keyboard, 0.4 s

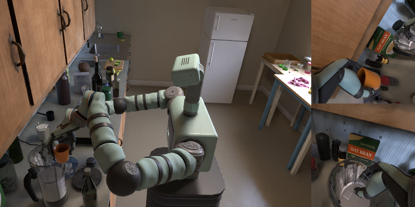R -406 761 788, 6 87 -50, -99 0 -13, 24, tips 12 21 104, 18 57 105, 3 58 105. L -278 572 625, -2 94 -34, 96 11 26, 42, tips 12 -13 104, 18 -67 105, 4 -66 105. Base. Camera 1036, 4 50 87, 100 -7 0

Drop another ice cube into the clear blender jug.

R> d1 r36 w9 i1 q2 j1 z7 thumb 0 -5 0 index 0 4 0 middle 0 4 0 L> a17 f17 w30 e6 x15 thumb 1 0 0
